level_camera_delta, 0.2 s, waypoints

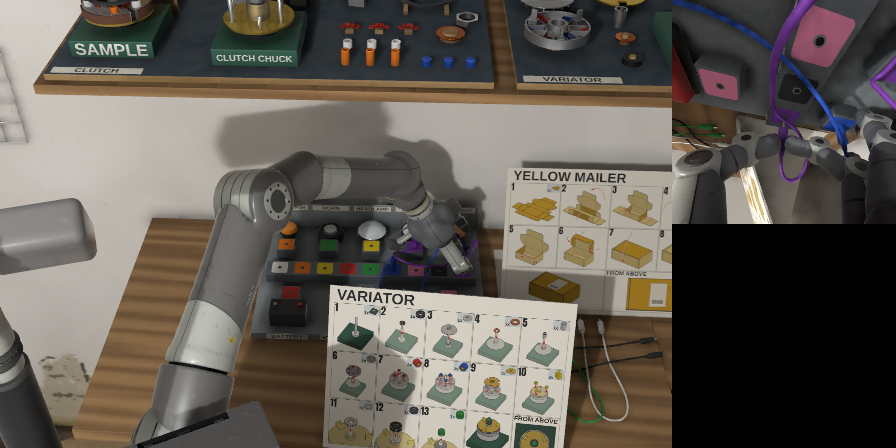R 240 1224 1327, 54 84 5, -15 4 99, 3, tips 0 -16 159, 30 91 178, 0 11 162, -30 91 178. Base. Camera 2160, -2 64 76, 100 2 0

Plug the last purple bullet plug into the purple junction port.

R506503501500500500497t500511493i500503499m500483490r500503499
